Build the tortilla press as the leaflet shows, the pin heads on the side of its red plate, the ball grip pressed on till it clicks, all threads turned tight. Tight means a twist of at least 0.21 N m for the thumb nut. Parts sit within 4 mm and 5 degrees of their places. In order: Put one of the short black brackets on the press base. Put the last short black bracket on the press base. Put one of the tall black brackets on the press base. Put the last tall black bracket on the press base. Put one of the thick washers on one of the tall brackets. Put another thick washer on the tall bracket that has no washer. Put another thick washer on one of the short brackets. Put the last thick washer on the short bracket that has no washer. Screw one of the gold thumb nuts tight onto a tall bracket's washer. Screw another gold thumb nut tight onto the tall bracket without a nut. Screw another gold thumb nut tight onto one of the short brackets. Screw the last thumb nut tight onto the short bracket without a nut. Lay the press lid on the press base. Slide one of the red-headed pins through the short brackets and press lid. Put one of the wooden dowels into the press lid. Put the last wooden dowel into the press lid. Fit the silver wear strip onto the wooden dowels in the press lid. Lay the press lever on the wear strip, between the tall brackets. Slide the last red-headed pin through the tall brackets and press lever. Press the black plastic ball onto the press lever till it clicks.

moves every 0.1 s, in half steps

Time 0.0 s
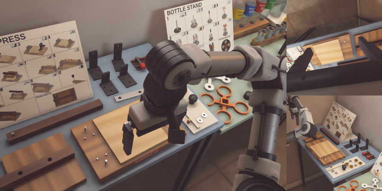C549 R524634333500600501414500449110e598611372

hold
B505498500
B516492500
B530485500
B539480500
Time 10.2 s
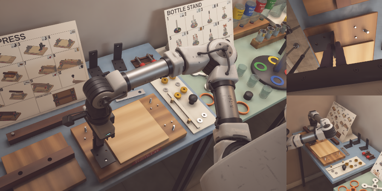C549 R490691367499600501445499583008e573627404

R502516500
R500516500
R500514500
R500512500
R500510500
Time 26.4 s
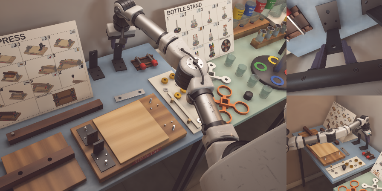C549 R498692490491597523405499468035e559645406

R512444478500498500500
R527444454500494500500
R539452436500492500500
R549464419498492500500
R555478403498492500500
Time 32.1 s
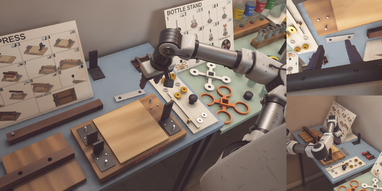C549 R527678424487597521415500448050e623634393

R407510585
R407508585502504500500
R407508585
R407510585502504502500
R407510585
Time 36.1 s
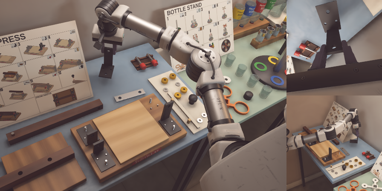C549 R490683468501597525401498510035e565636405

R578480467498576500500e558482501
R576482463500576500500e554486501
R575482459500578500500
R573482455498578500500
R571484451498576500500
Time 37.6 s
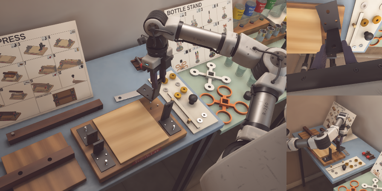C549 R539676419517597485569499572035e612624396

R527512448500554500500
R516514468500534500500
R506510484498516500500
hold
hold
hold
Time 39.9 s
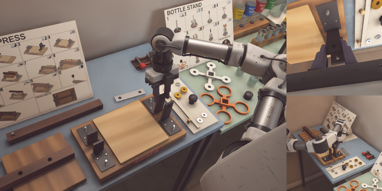C549 R542687413513597480584500555035e619627393

hold
hold
hold
R500498500
R500484500
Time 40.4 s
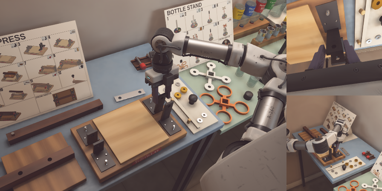C549 R542687413513597480584500555043e619627393

R500468502
R502454506
R506450514502500502500
R513470544506502504500
R521494574510502506500
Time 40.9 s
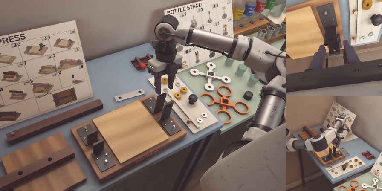C549 R543677416512598482584500555043e620623391

R527520594512504508500
R529536600514504510500
R527556594516504510500
R523576582516504508500
R515590560516504508500
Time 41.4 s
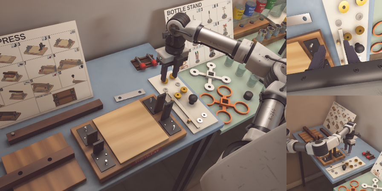C549 R550686441504600493586501552043e622632393

R508594538514502508500
R504576518
R502552508504500500500
R500526502
hold
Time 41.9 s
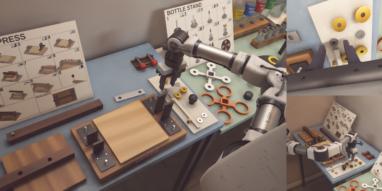C549 R552706449500600501586500550043e624640394

hold
R500500500
R500502500500500502493
R500512500
R498522500500500500500
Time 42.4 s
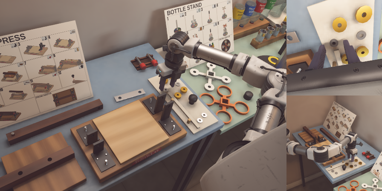C549 R552707449499600501586500550043e625641394

R498524500
R500518500
R500510500
hold
R500500500
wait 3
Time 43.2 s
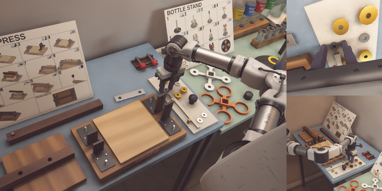C549 R552711449499600501586500550036e625643394

R500500500500500500480
hold
hold
hold
hold
hold
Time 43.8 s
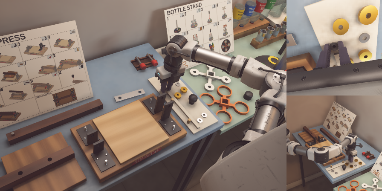C549 R552711449499600501586500550020e625643394

R498486498500500500494
R496464494
R480448474
R457446441
R441452421
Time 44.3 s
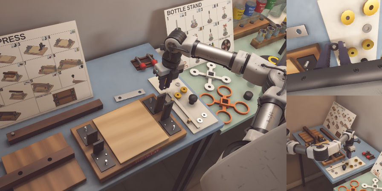C549 R547701442499600501586500550020e624637393

R437466413
R445482425
R461498448
R478506472
hold
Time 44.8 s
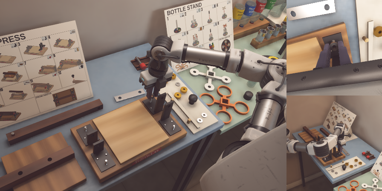C549 R535697426500600501586500550020e620633394

R498500498
hold
hold
R500506500
R500512502
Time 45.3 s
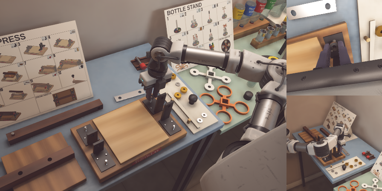C549 R535698425500600501586500550020e620633395

R498512502
R498512500
R500516500
R500522500
R500522500
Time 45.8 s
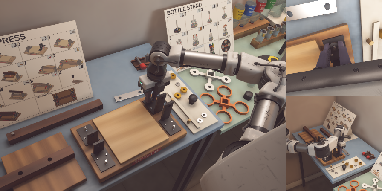C549 R534703425500600501586500550020e620635395

R500516500
R502508500
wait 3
R500500500500500500516
hold
hold
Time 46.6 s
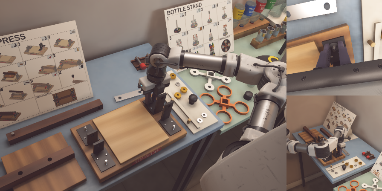C549 R535704425499600501586500550021e620636395

hold
hold
hold
R502490500
R504470502500502500500
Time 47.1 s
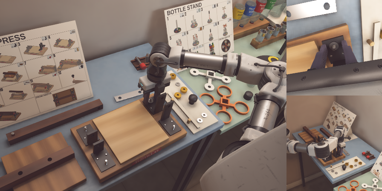C549 R535703425499600501587500550036e620636395

R520462508500506500500e516488488
R542468517500512500500e530494480
R566480525500518500500
R584490531500522500500
R600496527500524500500
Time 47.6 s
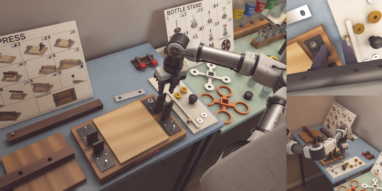C549 R551696431499600501593500536036e629633389

R614500515500526500500
R618500491500530500500
R616500463500530500500
R607510445500530498500
R595526439498530498500
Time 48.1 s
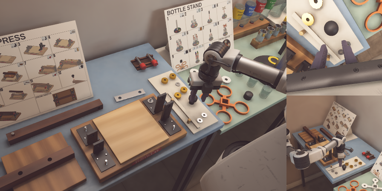C549 R580697425500600502599500512036e650632368

R571540451498522500500
R538546472500512500500
R514536488500506500500
R504518496
hold
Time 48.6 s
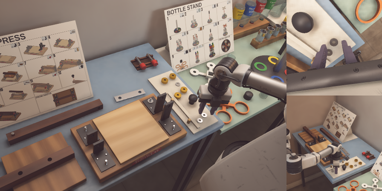C549 R590706418500600501600500500036e657635357

hold
R498510502
R498522502
R498524500
R500518500
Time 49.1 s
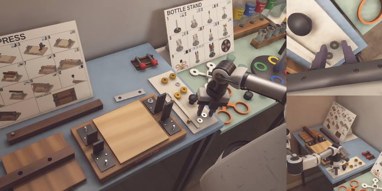C549 R590710419500600501600500500036e657637358

R500510500
hold
hold
hold
R500500500500500500480
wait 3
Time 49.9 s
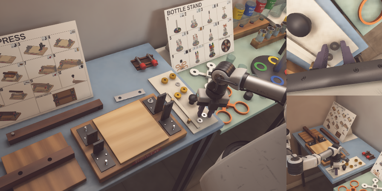C549 R590711419500600501600500500030e657638359

hold
hold
R498488498
R492468494500500498495e500490498
R472456480e494480504
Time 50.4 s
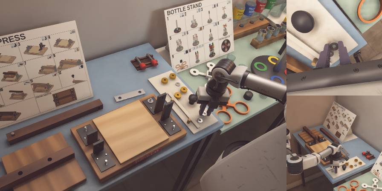C549 R588707417501600501600499500020e656637359

R439456457
R415462443
R407468437
R409474437498500502500
R411478439
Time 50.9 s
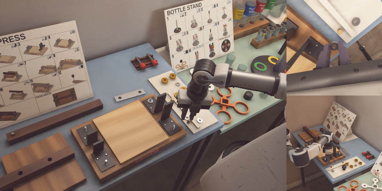C549 R565698401501600501600499500020e649628366

R425488449
R448502465
R472508482
R490504492
hold
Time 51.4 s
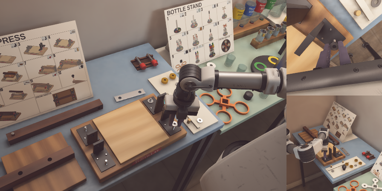C549 R555698395500600501600500501020e642626374

hold
hold
R500506502
R500510500
R500512500
R500512500
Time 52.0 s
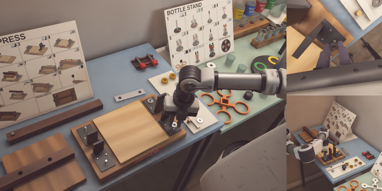C549 R555700395500600501600500500020e642626374

R500516500
R500522500
R500522500
R500516500
hold
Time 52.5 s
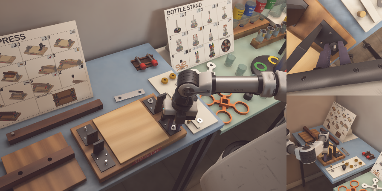C549 R555705395500600501600500500020e642629376

hold
hold
R500502500500500502516
hold
hold
hold
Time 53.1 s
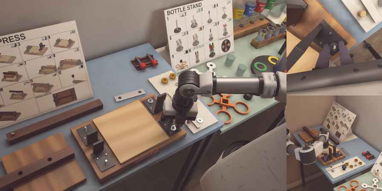C549 R555705395499600501600501500022e643629375

hold
hold
R502498500
R504480500500502498500
R508462504500508500500
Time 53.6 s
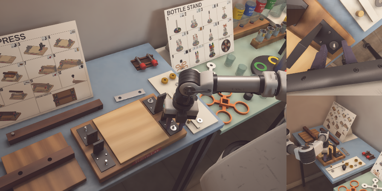C549 R556702395500600501600500499036e643628375

R528462518500530500500
R552472531500552500500
R564486537500564500500
R568500539500568500500e531496452
R570510539500568500500e527502458
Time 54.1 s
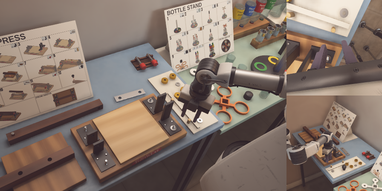C549 R571697404500600501586501449036e650624363

R568516537500566498500e526520468
R560524535500562498500e526538480
R550534529500556500500e518534486
R532536518500540500500
R516532508500520500500
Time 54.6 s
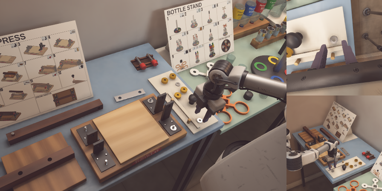C549 R584705411500600501552501414036e655631357

R506518504
hold
R500500500500500498500
hold
hold
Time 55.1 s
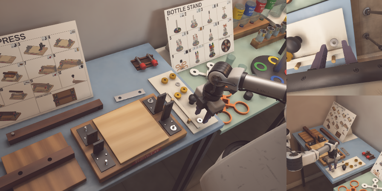C549 R584706411501600501550500414036e655631358

R500512500
R500522500
R500524500
R500518500
R500510500
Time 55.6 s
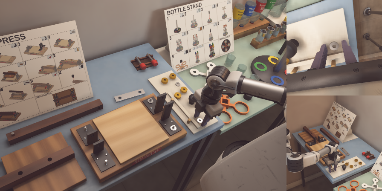C549 R584711412501600501550500414036e655633359

hold
hold
R500500500502500500480
hold
hold
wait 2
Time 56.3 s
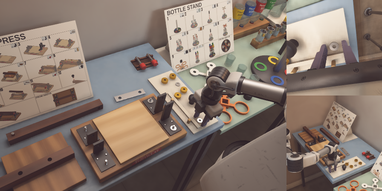C549 R584711412501600501550501414036e656633359

hold
hold
hold
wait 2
R498494500500500500494
R496470498
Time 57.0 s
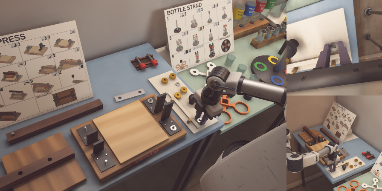C549 R584711412501600501550501414020e656633359

R486446490498498500500
R454440469498492500500
R421448449500484500500
R401466437500482500500
R395484433498482502500e453486561
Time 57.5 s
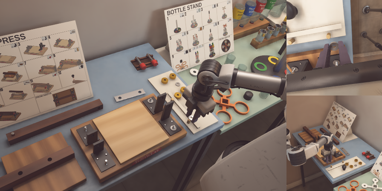C549 R569698401501600502559501419020e650624364

R393494433498480502500e445502575
R391496431500480500500e433524591
R391496431500482500500e417516593
R391496431498482502500e399496585
R393496431498482502500e383484575
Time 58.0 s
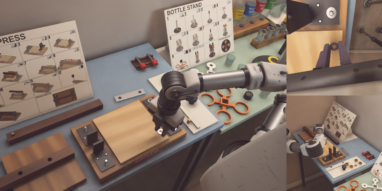C549 R539696382500600501572500431020e628625387

R393496431500482502500e369482564
R391496433500482502500e363484556
R393496433500482500500e357486544
R395498433498482500500e356492530
R401502437498482502500e366496516
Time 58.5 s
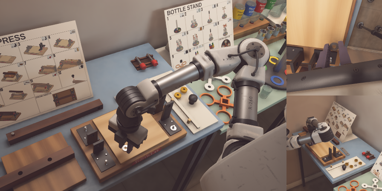C549 R509695363500600501583500444020e590621401

R425510451500486502500e398502509
R452516469500492502500
R478512488
R494504498
hold
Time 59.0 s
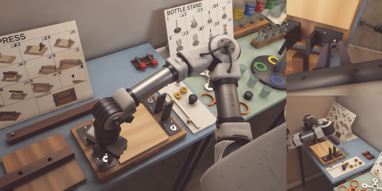C549 R498698356499600500587501450020e574622402

hold
R500504500
R502510500500500498500
R502512500
R500512502
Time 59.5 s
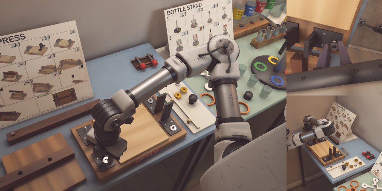C549 R498700356500600500587500450020e573622402

R500516500
R500520500
R500520500
R500516500
R500508500
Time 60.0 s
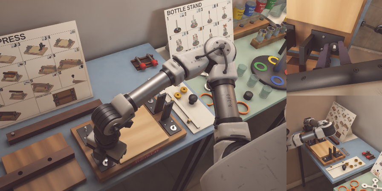C549 R498704356500600500587500450020e572624403

hold
hold
R500500500500500500516
hold
hold
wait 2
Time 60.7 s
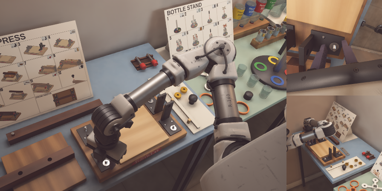C549 R498705356500600500587500450036e572624403

hold
R500496500
R500474500
R502444504
R510416516500498500500e536498500
R522402532500496500500e554512505
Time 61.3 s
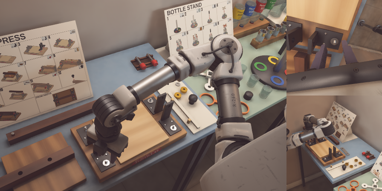C549 R499693357500600501587501451036e576622402

R539414558500494500500e578506499
R553438579500494500500e592502491
R561466593500494500500e600514489
R567486601500494498500e598526487
R569496603500494498500e590532485
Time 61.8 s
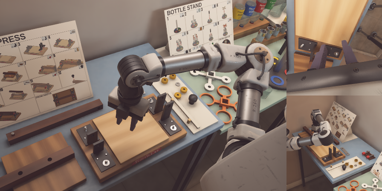C549 R513678379500600500590500456036e601626400

R567500601502492500500e584514475
R567502601502492500500
R569500603502494500500
R569500603500494500500
R569500601500494498500
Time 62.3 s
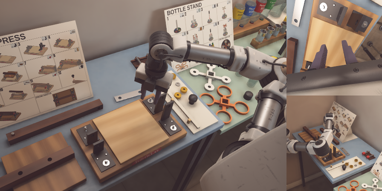C549 R530678404499600501592501461036e621632394

R567500601502494498500
R567500601502494500500
R567502603502494500500
R567502603502494498500
R567506601500494498500e504518502
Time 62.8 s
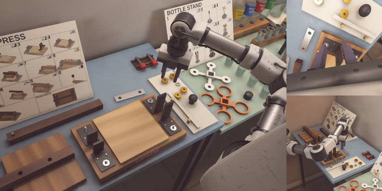C549 R550678434500600501595500468036e628635390

R565516599500494500500
R559544589502494500500
R549572575502494500500
R533592552502494500500
R518600532502494500500
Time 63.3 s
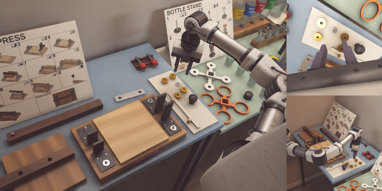C549 R565692456499600500596501473036e629645392

R506584516
R500560506
R500530502
hold
hold
